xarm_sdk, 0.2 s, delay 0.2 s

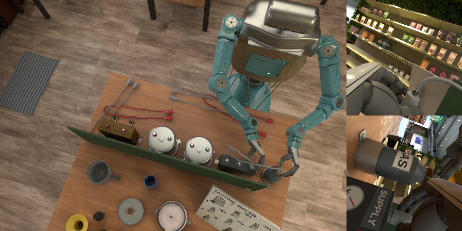R 683 58 914, 92 -19 -35, 28 93 22, 17, tips 8 37 122, 22 67 126, 4 70 127. L 686 187 993, 78 -57 -27, -62 -76 -20, 17, tips 20 -33 123, 21 -66 126, 4 -63 126. Base. Camera 1000 -208 2409, -30 -14 -94, -29 96 -5
right.set_servo_cartesian([683.4, 57.9, 913.8, 147.5, 65.2, 133.4])
right.set_gripper_position(149)
right.move_thumb(8.4, 36.5, 122.2)
right.move_index(22.4, 66.7, 126.3)
right.move_middle(4.2, 70.1, 127.3)
left.set_servo_cartesian([686.4, 187.1, 993.4, -143.1, -70.5, -74.6])
left.set_gripper_position(152)
left.move_thumb(19.8, -32.6, 123.5)
left.move_index(20.9, -66.1, 125.8)
left.move_middle(3.5, -63.5, 126.0)
base.move(0.0, 0.0, 0.0)

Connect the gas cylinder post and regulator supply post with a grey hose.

right.set_servo_cartesian([678.8, 61.6, 916.3, 146.8, 65.4, 132.7])
right.set_gripper_position(200)
right.move_thumb(8.4, 33.4, 121.9)
right.move_index(22.7, 70.5, 126.4)
right.move_middle(2.3, 73.8, 127.4)
left.set_servo_cartesian([683.2, 190.2, 993.8, -142.6, -70.5, -75.1])
left.set_gripper_position(196)
left.move_thumb(19.6, -30.4, 122.4)
left.move_index(20.6, -69.7, 125.9)
left.move_middle(3.3, -65.9, 126.1)
base.move(-0.1, -0.2, 0.0)
